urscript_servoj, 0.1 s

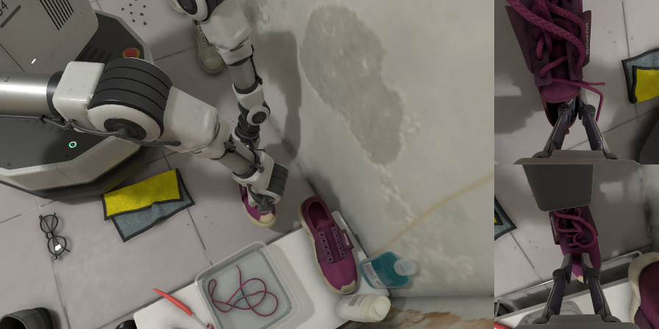R joints 100 -13 61 13 -41 69, 641 -100 136, -5 9 -99, 91 42 -1, 16. L joints 98 -20 78 60 -28 -96, 545 6 73, -5 -37 -93, -86 -45 23, 4. Torso joints 30. Camera 648 -360 947, -8 40 -91, 95 32 5
servoj([1.7540, -0.2342, 1.0712, 0.2190, -0.7165, 1.1971]) # right
rq_move(212) # right
servoj([1.7070, -0.3467, 1.3527, 1.0498, -0.4914, -1.6793]) # left
rq_move(245) # left
set_torso([0.030])

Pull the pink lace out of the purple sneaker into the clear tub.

servoj([1.6929, -0.2174, 1.0185, 0.1974, -0.7114, 1.1987]) # right
servoj([1.6804, -0.3356, 1.3423, 1.0659, -0.5048, -1.6970]) # left
rq_move(254) # left
set_torso([0.029])
